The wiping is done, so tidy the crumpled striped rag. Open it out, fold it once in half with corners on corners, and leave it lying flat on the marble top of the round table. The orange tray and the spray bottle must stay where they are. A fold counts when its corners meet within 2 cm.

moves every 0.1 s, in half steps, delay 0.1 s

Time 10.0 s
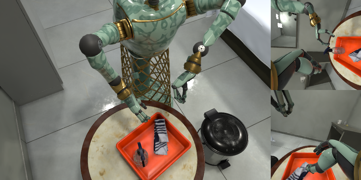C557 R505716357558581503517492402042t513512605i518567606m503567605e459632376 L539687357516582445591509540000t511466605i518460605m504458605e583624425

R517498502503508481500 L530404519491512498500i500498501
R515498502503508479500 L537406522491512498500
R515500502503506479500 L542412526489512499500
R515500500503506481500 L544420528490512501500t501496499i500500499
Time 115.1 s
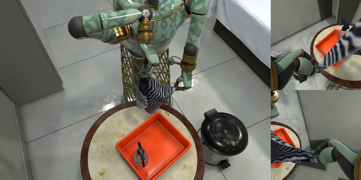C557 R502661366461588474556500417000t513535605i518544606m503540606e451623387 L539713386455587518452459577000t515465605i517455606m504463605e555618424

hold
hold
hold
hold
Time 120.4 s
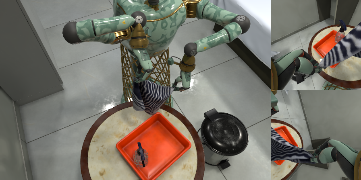C557 R495666363461590478555504417000t513535605i518544606m503540606e443630386 L536713386450585518455457578000t515465605i517455606m504463605e597654419

R444538475511502501500 L475500498497502513500
R437546471513504501500 L469502500496502516500
R432554468513504501500 L465502501496502517500
R427560467515502500500 L461502502498504517500
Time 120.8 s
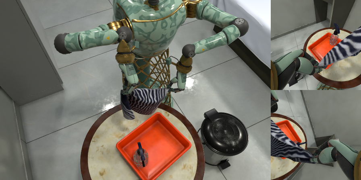C557 R483674357461591487554511416000t513535605i518544606m503540606e434640387 L529713385443580517460455580000t515465605i517455606m504463605e596656418

R426566468515502502500 L457502503498504515500
R428572469515502502500 L453502504497502513500e483524484
R433574472517502502500 L452504506497502511500
R436574477517502502500 L453508508498502509500
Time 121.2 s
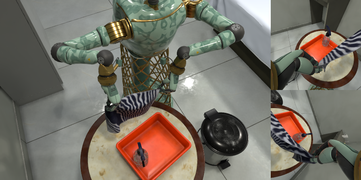C557 R466690349461592499553522418000t513536605i518544606m503540606e425657393 L519714385435574517467452581000t515465605i517455606m504463605e593660415

R440574484515502502500 L453512510498502507500
R444572492513502503500 L454518514498502507500
R450566496511502503500 L457520517
R457560501511500501500 L461522516499500504500
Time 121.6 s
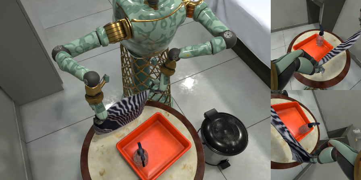C557 R453707346460591511551532420000t513536605i518544606m503540606e422665399 L508717387431571517471451582000t515465605i517455606m504463605e586665410

R464554505509500502500 L465522515
R473544507507500502500 L471518514
R479536505506500500500 L476514512
R485528506504500501500 L483512513499502502500
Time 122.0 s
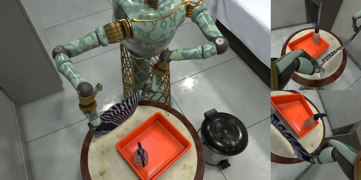C557 R445719347459589518551539423000t513536605i518544606m503540606e421669402 L500722390430570517471451582000t515465605i517455606m504463605e578670407

R489522507504500501500 L488510509
R491516506 L491508506500500500500
R495510503 L491506506
R497506503
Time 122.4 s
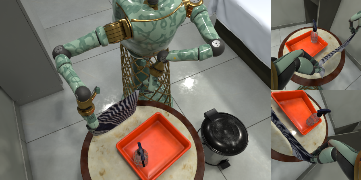C557 R443723348459589520551541424000t513536605i518544606m503540606e421669402 L497723391430569517472451583000t515465605i517455606m504463605e576672407

R499502504
L501500504
hold
hold
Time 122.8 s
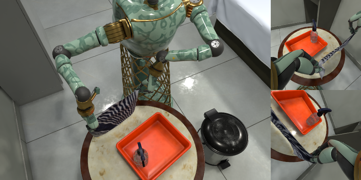C557 R442724348459589520551541424000t513536605i518544606m503540606e421669403 L497724392430569517472451583000t515465605i517455606m504463605e575672407

hold
hold
R503498503
hold
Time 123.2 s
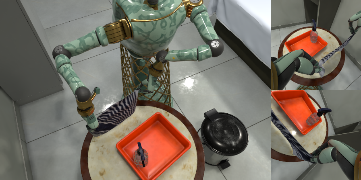C557 R443724348459589520551541424000t513536605i518544606m503540606e421669403 L497724392430569517472451583000t515465605i517455606m504463605e575672407

hold
hold
hold
hold
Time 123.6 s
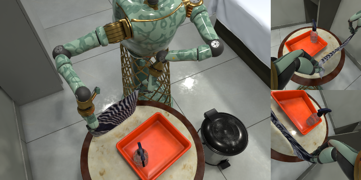C557 R443724348459589520551541424000t513536605i518544606m503540606e421669402 L497724392430569517472451583000t515465605i517455606m504463605e575672407

hold
hold
hold
hold
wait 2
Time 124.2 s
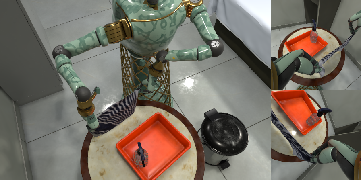C557 R443724348459589520551541424000t513536605i518544606m503540606e421669402 L497724392430569517472451583000t515465605i517455606m504463605e575672407

hold
hold
hold
hold
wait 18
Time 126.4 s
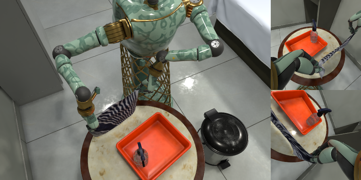C557 R443724348459589520551541424000t513536605i518544606m503540606e421669402 L497724392430569517472451583000t515465605i517455606m504463605e575672407

hold
hold
hold
hold
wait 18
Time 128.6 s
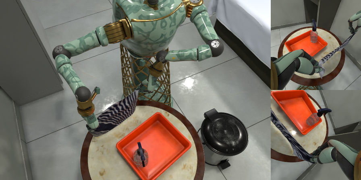C557 R443724348459589520551541424000t513536605i518544606m503540606e421669402 L497724392430569517472451583000t515465605i517455606m504463605e575672407

hold
hold
hold
hold
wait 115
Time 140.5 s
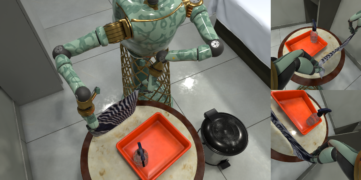C557 R443724348459589520551541424000t513536605i518544606m503540606e421669402 L497724392430569517472451583000t515465605i517455606m504463605e575672407

hold
hold
hold
hold
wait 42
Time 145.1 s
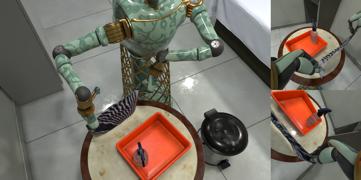C557 R443724348459589520551541424000t513536605i518544606m503540606e421669402 L497724392430569517472451583000t515465605i517455606m504463605e575672407

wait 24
R489502515 L493502514503512495500
R479504524 L484504525506526492500
R479508524 L482508525506528490500
R482512519502500501500 L487512522506524490500
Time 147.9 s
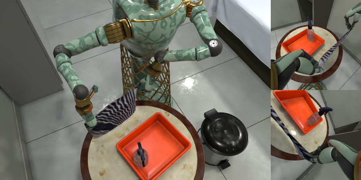C557 R440725351459589520551540424000t513536605i518544606m503540606e420672406 L494724395436572528480450584000t515465605i517455606m504463605e573671406

R489514513 L493514514506520490500
R494514508 L496514509504514491500
R499518502 L499518504502506493500
R504522499 L504524499500502494500
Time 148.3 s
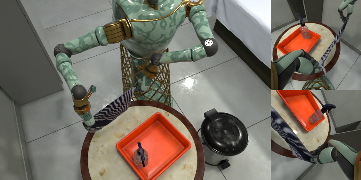C557 R437729353459589521550542424000t513536605i518544606m503540606e419673409 L493729398446575539487448584000t515465605i517455606m504463605e568669405

R511528493 L511528493498498492500
R513532486 L514532488496496491500
R514532484 L514534484496498493500e492520502
R516532483 L516532481496498493500
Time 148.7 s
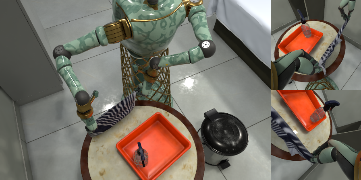C557 R439735350458588521550542424000t513536605i518544606m503540606e420671405 L495735395450578537484450585000t515465605i517455606m504463605e566671405

R518528483 L518528483496496493500
R516524483 L516526483496498493500
R516524483 L516526483496498493500
R518522481 L518524483497498495500
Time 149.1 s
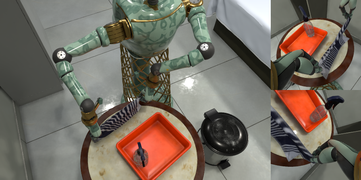C557 R443742345458588521550542424000t513536605i518544606m503540606e426662391 L499742390454582534479453586000t515465605i517455606m504463605e566674405

R518522481e535488452 L518524481497498495500
R520522480 L519522479496498493500
R522520480 L519520479
R521518478 L521520478497498495500
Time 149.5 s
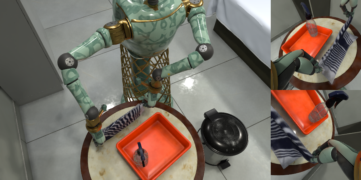C557 R447747340458588521550542425000t513536605i518544606m503540606e432660383 L503747386457584532476455586000t515465605i517455606m504463605e565676405

R521518478 L523520478497498495500
R523518478 L523520476497500495500
R525516475 L523518476497500495500
R523514478 L523514476
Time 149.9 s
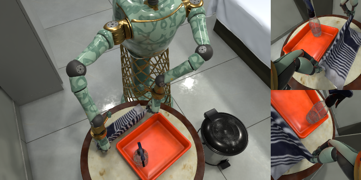C557 R452752334458588521550542425000t513536605i518544606m503540606e441662376 L508752380460587530474458587000t515465605i517455606m504463605e565677406

R515508488 L515508486500498498500
hold
hold
hold
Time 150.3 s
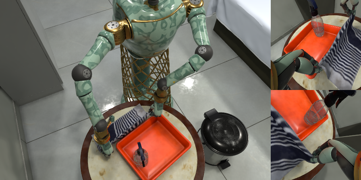C557 R454753331459588521551542425000t513536605i518544606m503540606e446664373 L510753377461587530473458587000t515465605i517455606m504463605e565678406

L500498502498500500500
L500500502
R501498506
hold
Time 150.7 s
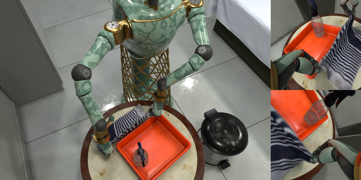C557 R454753331459589521551542424000t513536605i518544606m503540606e445664373 L510753377461587529473459587000t515465605i517455606m504463605e565678406

hold
hold
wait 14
R509488494493500496500 L503492495
R514480482487498491500 L505484486
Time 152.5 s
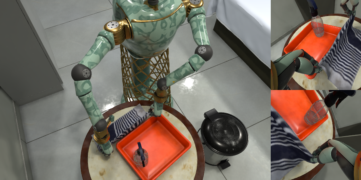C557 R455753331459589520551541424000t513536605i518544606m503540606e445664373 L510753377461587529473459587000t515465605i517455606m504463605e565678406

R512482481487496489500 L505484486
R509484485487496489500 L504488491
R505490495490498494500 L503494497
hold
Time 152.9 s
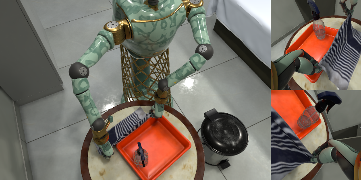C557 R457750326466593510555529422000t513536605i518544606m503540606e443662374 L511750373461587529473459587000t515465605i517455606m504463605e565676405

R503498505500500500500
hold
hold
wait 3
R502498508
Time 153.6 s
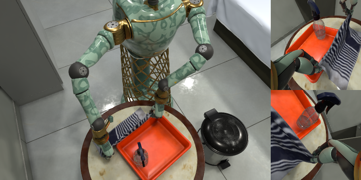C557 R457750326466594510556529422000t513536605i518544606m503540606e443663374 L511750373461587529473459587000t515465605i517455606m504463605e565676405

hold
hold
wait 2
Le503520505
Le509532510
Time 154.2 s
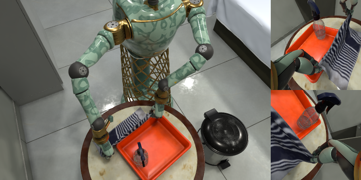C557 R457750326466594510555529422000t513536605i518544606m503540606e443662374 L511750373461587529473459587000t515465605i517455606m504463605e566677406

L501500504e505534511
Le503536514
hold
R501500506e512494491
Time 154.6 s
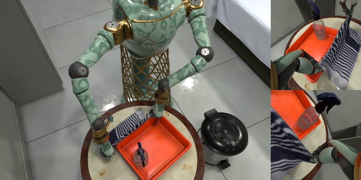C557 R457750326466594510555529422000t513536605i518544606m503540606e443662374 L511750373461587529473459587000t515465605i517455606m504463605e568683408

Re521490486
Re522490488 Le496506501
R494502518495498497500e518484491 L494504516
R486510541494496491500e531474486 L483508531498500499500e494508501
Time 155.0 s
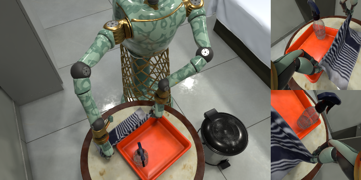C557 R457750326466594510556529422000t513536605i518544606m503540606e446660372 L511750373461587529473459587000t515465605i517455606m504463605e568684409

R476512550489498490500e541478483 L475512539e486514503
R467512550485498491500e519494493 L476516541498498499500
R469516547487498491500e492512502 L476520541496498499500
R473522546489498490500e477522508 L476522537496500499500
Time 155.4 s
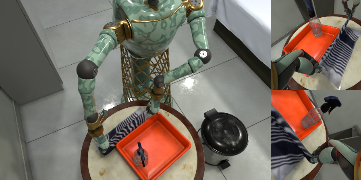C557 R452753334472596501559518422000t513536605i518544606m503540606e452655370 L506753381462588527472461588000t515465605i517455606m504463605e566687410

R476526543489498490500 L478526537498500499500
R477528541489498490500 L478528537498500499500
R478532537487496491500 L481530532498500499500
R480534536487496491500 L485534529498500499500
